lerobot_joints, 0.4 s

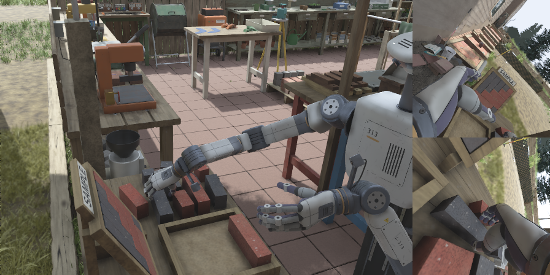R joints 32 49 -26 83 19 -70 20, 608 -521 76, -9 -40 -91, 97 -22 0, 58, tips 15 10 124, 21 83 125, 4 84 126, -12 84 122, -28 86 109. L joints 34 15 -31 127 11 -67 109, 562 -4 378, 43 -89 -16, -90 -44 3, 96, tips 15 12 123, 21 -106 124, 4 -106 125, -13 -107 122, -28 -104 102. Torso joints 781. Base. Camera 1086 492 887, -49 -74 -45, -84 54 4
{"right_j1.pos": 31.5, "right_j2.pos": 49.4, "right_j3.pos": -26.4, "right_j4.pos": 82.7, "right_j5.pos": 19.3, "right_j6.pos": -70.3, "right_j7.pos": 20.1, "right_grip.pos": 61, "right_thumb_x.pos": 15.0, "right_thumb_y.pos": 10.4, "right_thumb_z.pos": 124.4, "right_index_x.pos": 20.8, "right_index_y.pos": 83.3, "right_index_z.pos": 125.1, "right_middle_x.pos": 4.3, "right_middle_y.pos": 83.6, "right_middle_z.pos": 125.6, "right_ring_x.pos": -12.3, "right_ring_y.pos": 83.6, "right_ring_z.pos": 121.7, "right_little_x.pos": -27.7, "right_little_y.pos": 85.7, "right_little_z.pos": 109.4, "left_j1.pos": 34.2, "left_j2.pos": 15.2, "left_j3.pos": -30.9, "left_j4.pos": 127.3, "left_j5.pos": 11.2, "left_j6.pos": -67.1, "left_j7.pos": 108.9, "left_grip.pos": 100, "left_thumb_x.pos": 15.0, "left_thumb_y.pos": 12.0, "left_thumb_z.pos": 123.1, "left_index_x.pos": 21.1, "left_index_y.pos": -105.6, "left_index_z.pos": 124.2, "left_middle_x.pos": 4.0, "left_middle_y.pos": -106.2, "left_middle_z.pos": 125.3, "left_ring_x.pos": -12.6, "left_ring_y.pos": -106.9, "left_ring_z.pos": 121.5, "left_little_x.pos": -28.1, "left_little_y.pos": -104.4, "left_little_z.pos": 102.2, "t1.pos": 780.8, "forward.pos": 0.0, "left.pos": 0.0, "turn_left.pos": 0.0}

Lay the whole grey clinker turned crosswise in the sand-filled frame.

{"right_j1.pos": 31.0, "right_j2.pos": 48.7, "right_j3.pos": -26.7, "right_j4.pos": 81.5, "right_j5.pos": 18.5, "right_j6.pos": -68.9, "right_j7.pos": 20.5, "right_grip.pos": 55, "right_thumb_x.pos": 15.0, "right_thumb_y.pos": 16.3, "right_thumb_z.pos": 124.3, "right_index_x.pos": 20.8, "right_index_y.pos": 79.7, "right_index_z.pos": 125.1, "right_middle_x.pos": 4.3, "right_middle_y.pos": 81.1, "right_middle_z.pos": 125.5, "right_ring_x.pos": -12.3, "right_ring_y.pos": 81.6, "right_ring_z.pos": 121.7, "right_little_x.pos": -27.7, "right_little_y.pos": 83.7, "right_little_z.pos": 109.4, "left_j1.pos": 34.2, "left_j2.pos": 15.2, "left_j3.pos": -30.9, "left_j4.pos": 127.3, "left_j5.pos": 11.2, "left_j6.pos": -67.1, "left_j7.pos": 108.9, "left_grip.pos": 100, "left_thumb_x.pos": 15.0, "left_thumb_y.pos": 12.0, "left_thumb_z.pos": 123.1, "left_index_x.pos": 21.1, "left_index_y.pos": -105.6, "left_index_z.pos": 124.2, "left_middle_x.pos": 4.0, "left_middle_y.pos": -106.2, "left_middle_z.pos": 125.3, "left_ring_x.pos": -12.6, "left_ring_y.pos": -106.9, "left_ring_z.pos": 121.5, "left_little_x.pos": -28.2, "left_little_y.pos": -104.4, "left_little_z.pos": 102.2, "t1.pos": 780.8, "forward.pos": 0.0, "left.pos": 0.0, "turn_left.pos": 0.0}
